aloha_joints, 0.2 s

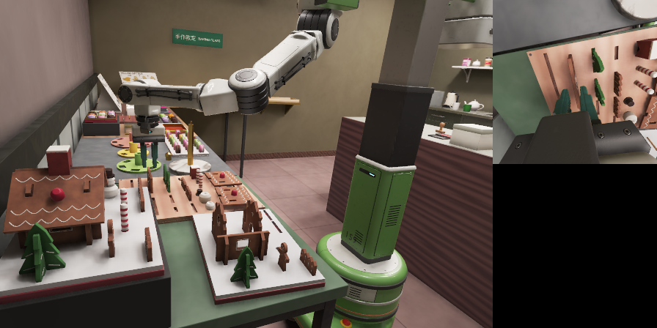R joints -35 59 84 75 -58 -88 50, 843 -83 83, -1 1 -100, -100 -1 1, 21. Torso joints 597. Base. Camera 927 888 404, -38 -87 -31, -92 38 7
[-0.604, 1.026, 1.468, 1.315, -1.020, -1.533, 0.868, 0.22, 0.597, 0.000, 0.000, 0.000]

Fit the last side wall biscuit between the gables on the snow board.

[-0.599, 1.022, 1.483, 1.300, -1.019, -1.504, 0.876, 0.22, 0.596, 0.000, 0.000, 0.000]
